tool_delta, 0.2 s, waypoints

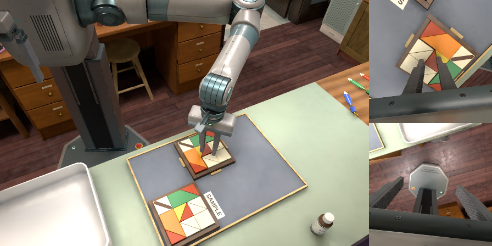R -443 457 546, 0 100 0, -100 0 -4, 128. L 79 728 512, 0 100 0, -94 0 33, 29. Base. Camera 776, 0 76 65, 100 0 0

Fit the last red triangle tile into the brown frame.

R500500500 L499499501500500500515 B500500500
